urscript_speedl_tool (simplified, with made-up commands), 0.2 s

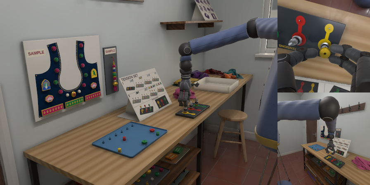R 287 513 1531, 1 100 0, -44 0 -90, 27, tips 0 -26 158, 15 24 160, -15 24 160. Camera 581, -1 26 96, 100 4 0

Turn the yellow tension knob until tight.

speedl(in_tool([-0.006, 0.000, 0.000, 0.00, 0.00, -1.76]), a=5)
rq_move(210)
set_thumb([0.000, 0.000, 0.000])
set_index([0.000, 0.000, 0.000])
set_middle([0.000, 0.000, 0.000])
